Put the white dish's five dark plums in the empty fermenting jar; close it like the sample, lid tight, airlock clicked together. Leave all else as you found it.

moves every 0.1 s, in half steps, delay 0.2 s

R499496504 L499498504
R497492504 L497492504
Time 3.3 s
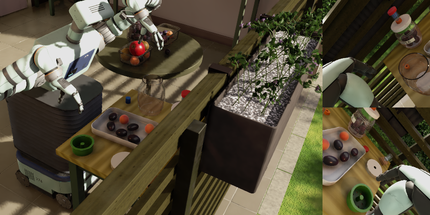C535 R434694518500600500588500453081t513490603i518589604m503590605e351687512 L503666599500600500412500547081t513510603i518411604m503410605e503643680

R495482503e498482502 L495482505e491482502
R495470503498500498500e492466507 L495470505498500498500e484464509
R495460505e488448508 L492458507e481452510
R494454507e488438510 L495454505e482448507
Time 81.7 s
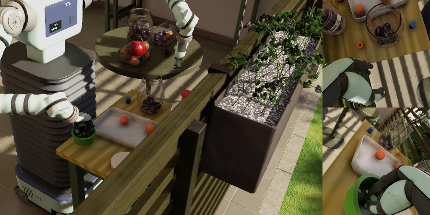C535 R449711508500600500574500567009t513528605i517549605m504550605e362671493 L534679602494568573498427568050t513462602i519399598m503401604e507614650

R564452575i499493497
R566458577502498498500t501510497
R565460579502496498500e591504513
R565460579e594500520
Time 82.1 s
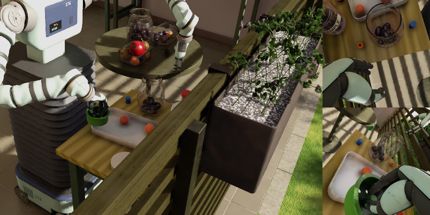C535 R462700524500600500573501568008t513528604i518548605m503550605e379669492 L534679602494568573498427568050t513462602i519399598m503401604e507614650

R566458577500498500500e595494524
R566460577
R563460579500498498500
R564460577
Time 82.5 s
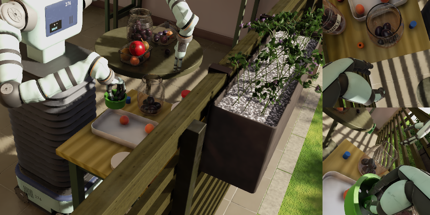C535 R477691541499600500572501570009t513528604i517548605m503550605e400667497 L534679602494568573498427568050t513462602i519399598m503401604e507614650

R566460577500498498500
R566460577500496498500
R564462577e580476558
R564466575500498498500e574478565
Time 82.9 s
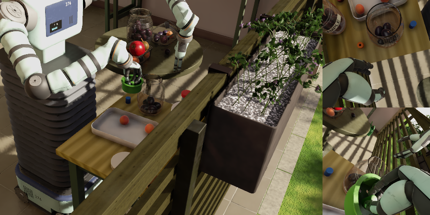C535 R492683558499600500571501571009t513528604i517548605m503550605e420661506 L534679602494568573498427568050t513462602i519399598m503401604e507614650

R561476572
R544502552500498498500
R524524530
R508522510
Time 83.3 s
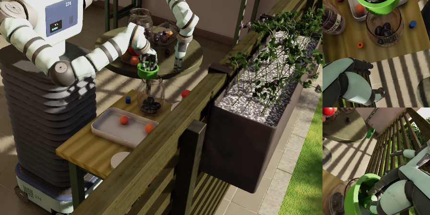C535 R506678574499600499569501572009t513528604i517548605m503550605e434657519 L534679603494568573498427568050t513462602i519399598m503401604e507614650

hold
Rt499507498i500496499m500497499
hold
hold
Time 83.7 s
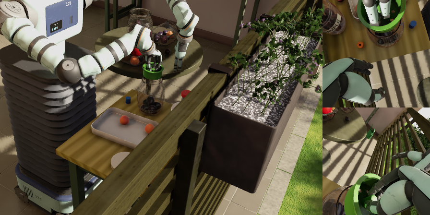C535 R508682577500600500569500572009t513528604i517548605m503550605e434659521 L534679602494568573498427568050t513462602i519399598m503401604e507614650

hold
hold
R495498497
hold
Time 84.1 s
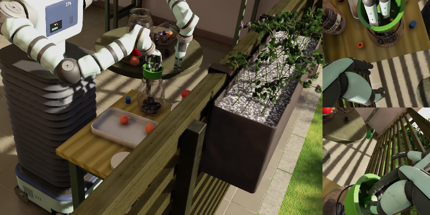C535 R508682576500600500569500572009t512528604i517548605m503550605e434659521 L534679603494568573498427568050t513462602i519399598m503401604e507614650

Rt500508498i500495498
hold
hold
R498506502500500498500t501509497
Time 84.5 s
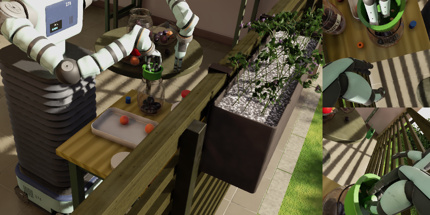C535 R508682576500600500569500572009t512528604i518548605m503550605e434659521 L534679603494568573498427568050t513462602i519399598m503401604e507614650

R500516502501500496500
R498518502
R498518500500500498500
R498520500
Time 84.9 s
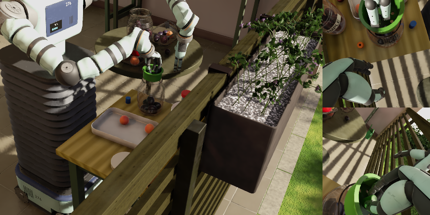C535 R508686576501600500569499572009t513528604i518548605m503550605e433661521 L534679603494568573498427568050t513462602i519399598m503401604e507614650

R496522499
R496522501
R498522502
R498520500
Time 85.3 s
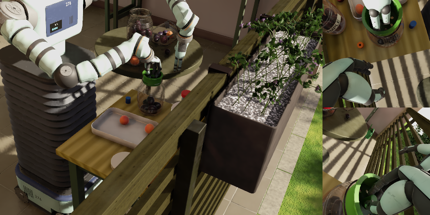C535 R508691576502600500569499572009t513528604i518548605m503550605e431664522 L534679603494568573498427568050t513462602i519399598m503401604e507614650

R496518499
R496510499
hold
hold
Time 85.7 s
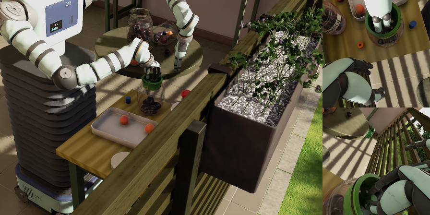C535 R508695576502600500569498572009t513528604i518548605m503550605e430667523 L534679603494568573498427568050t513462602i519399598m503401604e507614650

R498498502t500506499i499496499
Rt500502500i500499500m500499500
R498498500t500499500i500501500m500501500
Ri500501500m500502500
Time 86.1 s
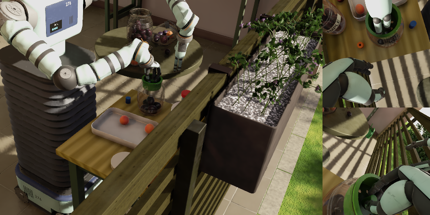C535 R508696577502600500569498572010t512527605i518549605m503550605e430667523 L534679603494568573498427568050t513462602i519399598m503401604e507614650

Rt500498500i500502500m500502500
R496498499t500498500i500503500m500503500
Rt500496500i500506500m500505500
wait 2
R498492500i500502500 L496496501500498500500t500501501
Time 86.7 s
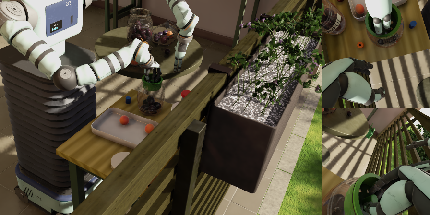C535 R508696576502600500569498572018t512524605i518554605m503555605e430667523 L534679603494568573498427568050t513462602i519399598m503401604e507614650

R498472500 L496498499497490504500t500502501
R496450497 L496502499492480507500
R492446478 L494504499490474508500
R487454454500502500500 L492506498490468510500
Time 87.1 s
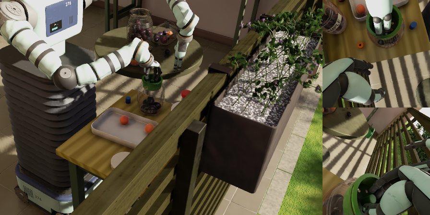C535 R508692576502600500569498572022t512522604i518557605m503557605e431664522 L534680602489569572496428569051t513463603i519399598m503401604e508614650

R480482428 L492506498488466510500
R474512411502502500500 L492504498488468510500
R473526402502504502500e452524463 L490506500488468510500
R473530402 L490506500486468509500
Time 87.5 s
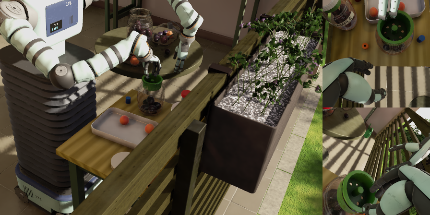C535 R505686564502600500570498572022t512522604i518557605m503557605e425663513 L532682602468573560484433573052t513464603i519399598m503401604e508616654

R475532405 L491506502486468509500e501504525
R475532407498502500500 L491508504486466509500
R475530407 L489506502484466509500
R473532404498502502500 L489506502484468509500
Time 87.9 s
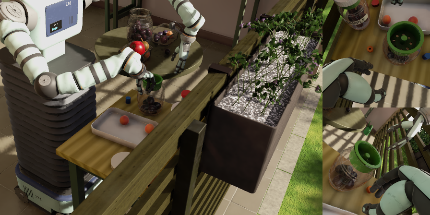C535 R500693543501600501571498570022t512522604i518557605m503557605e415667505 L530684601449575542470439573052t513464603i519399598m503401604e508617661

R475530405500504502500 L489508504484468507500
R475530405 L489508504482468507500
R475530405 L487508505482468507500
R475530405498502500500 L487508505482468507500
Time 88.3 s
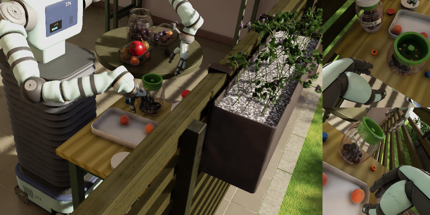C535 R495701521501600501573499569022t512522604i518557605m503557605e407668501 L528686601437576518455446571052t513464603i519399598m503401604e508619671

R475532407498504502500 L485508503482468507500
R476532409 L485508503481468504500
R477542415498502500500 L485508505481470504500
R480554428498504500500 L485510505481470504500
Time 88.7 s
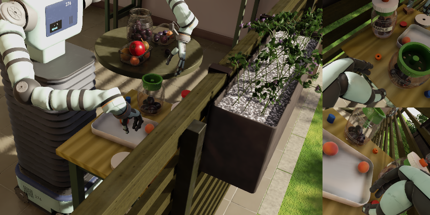C535 R490709500500600501574500568022t512522604i518557605m503557605e404667499 L525689600433573492441453565052t513464603i519399598m503401604e505620681

R488554459 L483510505481468502500e486500536
R495548487 L483510505479470502500e488500530
R496528497 L481510504479470502500e488508530
L481512504479470502500e488504526
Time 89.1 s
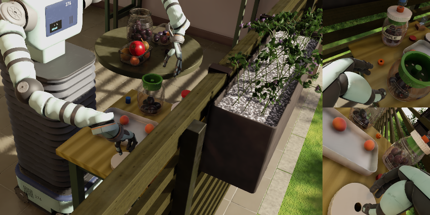C535 R487720487500600501575499566022t512522604i518557605m503557605e406669501 L522691600436569466427461556052t513464603i519399598m503401604e502621690

L481512502478470499500e493496515
L480512500478470497500e501482496
Re506500501 L476510497478470497500e508466473
Re506496501 L478510497478470497500e512466462
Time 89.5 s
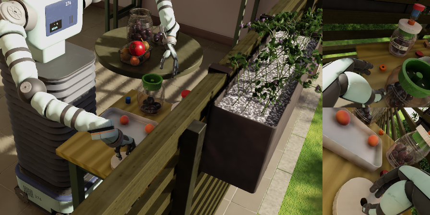C535 R487723487500600500575500566022t512522604i518557605m503557605e407669501 L519694600447561441416469544052t513464603i519399598m503401604e500619693

L476510499478470497500e510492471
L477512501479470494500e508524491
L477514501479470492500e505550505
L479514502479470494500e505558503
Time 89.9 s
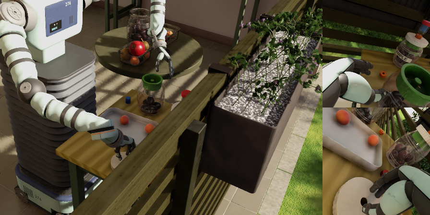C535 R487723487500600500575500566022t512522604i518557605m503557605e407669501 L514697599464551422407477528052t513464603i519399598m503401604e502617688

L477512501479470494500
L476514497477470491500
L477514495478470487500
L477514495478472487500
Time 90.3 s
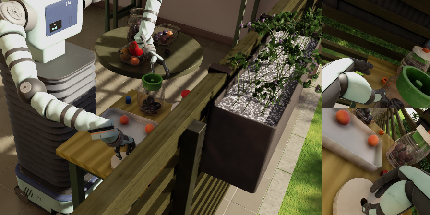C535 R487723487500600500575500566022t512522604i518557605m503557605e407669501 L510700599486539409401486509052t513464603i519399598m503401604e504630688

L477512495480474488500
L478512495482474488500
L480512496484478488500
L484508497488482491500
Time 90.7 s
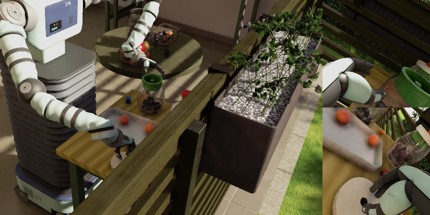C535 R487723487500600500575500566022t512522604i518557605m503557605e407669501 L506703597508525404401495490052t513464603i519399598m503401604e504647683

L490502498493490494500
hold
L500498502
hold
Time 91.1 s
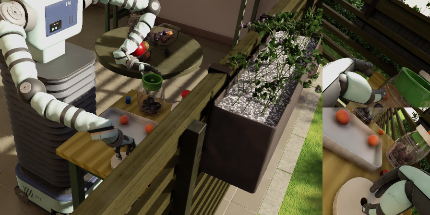C535 R487723487500600500575500566022t512522604i518557605m503557605e407669501 L504705596520517404402500480052t513464603i519399598m503401604e502654681

hold
hold
R500496502
hold
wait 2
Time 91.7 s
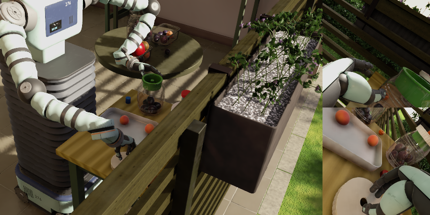C535 R487723487500600500575500566022t512522604i518557605m503557605e407669501 L504705597520517404402500480052t513464603i519399598m503401604e502654681

Rt500498500i500503500
Rt500486502i500517500m500509501
Rt500467498i500536494m500523499
Rt499458491i500543488m500543492
Rt499462485i500536485m501540488
Rt500476486m501530486
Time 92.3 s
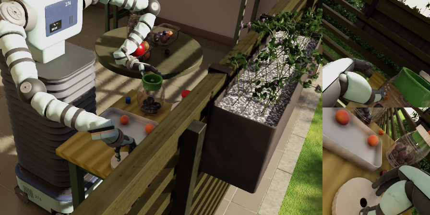C535 R487723487500600500575500566064t512501605i518582604m503572606e407669501 L504705597520517404402500480052t513464603i519399598m503401604e502654681

Rt501489491m500515491
hold
Rt501498497i500501499
Rm500501499 Lt500502501
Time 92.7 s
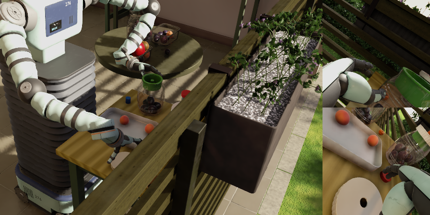C535 R487723487500600500575500566081t512470591i518610591m503609592e407669501 L504705597520517404402500480052t513464603i519399598m503401604e502654681

Lt499517504i500497498m500498498
Lt498539501i499492494m500494494
Lt499554491i498496495m500489490
Lt500549485i499492493m500493492
Lt498532484i500494493m500494492
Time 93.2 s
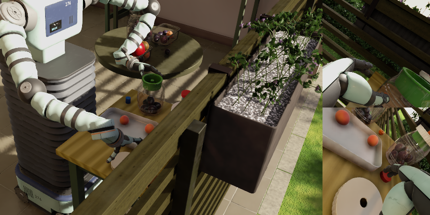C535 R487723487500600500575500566081t513469589i518610590m503611591e407669501 L504705597520517404402500480080t512489607i519395596m503397600e502654681

Lt501515490i500497496
hold
Lt501502497m500499499
R497504504t500504505i500494505m500495505 L500498492
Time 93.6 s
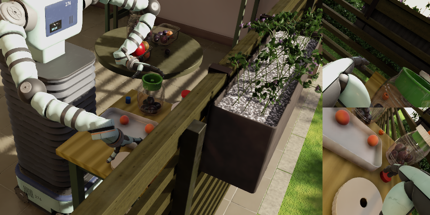C535 R487723487500600500575500566081t513469589i518610590m503611591e407669501 L504705597520517404402500480081t512530591i518390590m503390591e502654681

R497516504 L503500474
R498524502t500504504i500494505m500495504 L506504462
R498528502i500494504m500494504 L506506460
R497528504t500502501i500493504m500494504 L504504462e506506460
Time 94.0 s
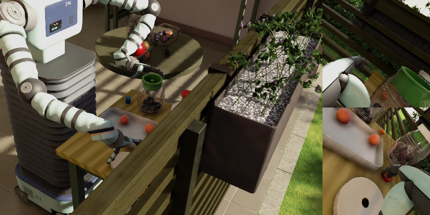C535 R487726487500600500575500566081t513472593i518605594m503607595e408670503 L505706593520517403402500480081t513531589i518390590m503389591e503656677

R498520502t500502501i500494504m500495504 L504504462
R498510502t500503502i500495503m500495503 L505504464
Rt500504503i500496503m500495504 L505502468
Ri500495503m500494503 L503500478
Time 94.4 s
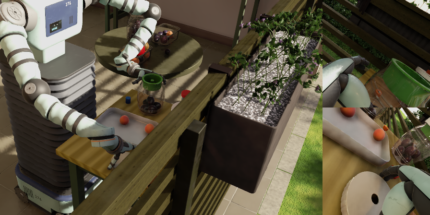C535 R487732487500600500575500566081t513475594i518598599m503600599e410671505 L507707584520517403402500480081t512531589i518390590m503389591e503658669

Rt500504502i500495503m500494503
Rt500505503i500495503m500494503 L498498500
Rt500502501i500499500m500495502
Rt500499499m500495501
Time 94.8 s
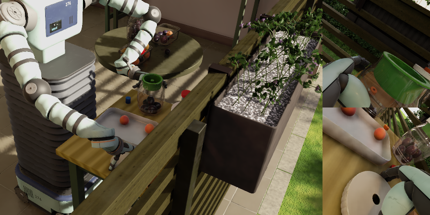C535 R487732487500600500575500566081t513479598i518594602m503593603e410671505 L508708580520517404402500480081t512531589i518390590m503389591e503659667

Rt500501500i500495502m500499500
Rt500508503i500490504m500499500
Ri500491503
Rt499508503
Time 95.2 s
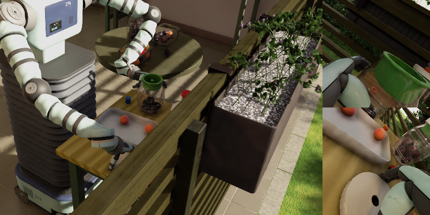C535 R487731487501600500575499566081t513479597i518594602m503590604e410671505 L507708580520517404402500480081t512531589i518390590m503389591e503659667

R498500502500500502500t499506502m500498500
hold
Rt499507503i499490504m500497501
Rt499509503i499489504
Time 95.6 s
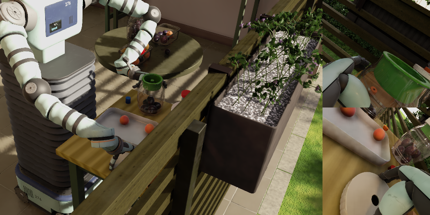C535 R487731487500600501575499566081t513482599i518594602m503591604e410670505 L507708580520517404402500480081t512531589i518390590m503389591e503659667

hold
Rt500511504i500489504m500495501
hold
Rt500512503i499486504
R496490501t500514504m500494501
R498472502500496500500
R501450513500490500500t499514504i499485505m501491501
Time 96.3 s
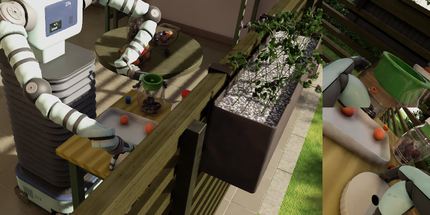C535 R487731487500600500575500566081t513483600i518593603m503591605e410670504 L507708580520517404402500480081t512531589i518390590m503389591e503659667

R504434531500482500500
R507430553500476500500t498516504i499483505
R515436573500474500500t499518504i499482505
R519442584500474500500
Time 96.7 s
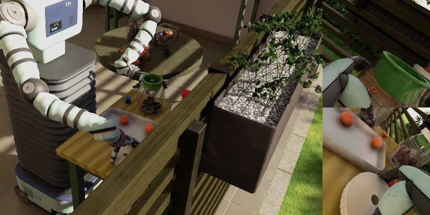C535 R488720492500600500568500573081t513483600i518593603m503591605e408669502 L507708580520517404402500480081t512531589i518390590m503389591e503659667

R521446586500474500500
R520448588502474500500
R520448590502474500500m501490501
R518446588502474500500
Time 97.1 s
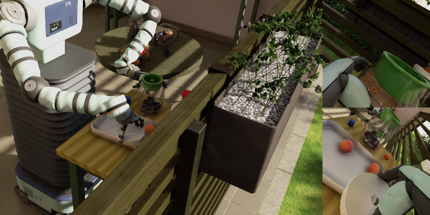C535 R492709509500600499552501585081t513483600i518593603m503591605e412667503 L508708580520517404402500480081t512531589i518390590m503389591e503659667

R518446588502474500500
R521448586502474500500
R520448588500474498500
R518448588500474498500
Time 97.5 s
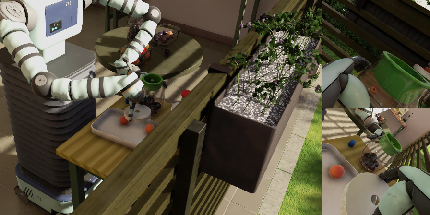C535 R497698529500600500534500594081t513484600i518593603m503591605e421662508 L508708580520517404402500480081t512531589i518390590m503389591e503659667

R519448586502474500500
R519448586502474500500
R519448586500474500500
R518452588500472500500
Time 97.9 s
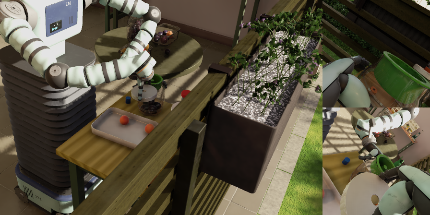C535 R502687548500600500515500599081t513484600i518593603m503591605e432655516 L508708580520517404402500480081t512531589i518390590m503389591e503659667

R518458590500470500500
R516476581500468498500t498516504
R514504568500468498500 L498496500
R509526547500472500500
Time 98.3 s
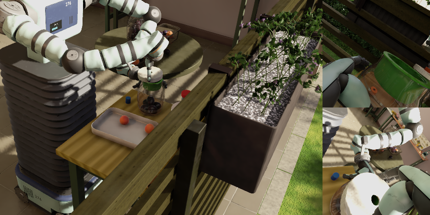C535 R506678567500600500492500600081t513484600i518593603m503591605e443647530 L508708580520517404402500480081t512531589i518390590m503389591e503659667

R501538523500478500500
R498532508500486498500
R496514501
hold
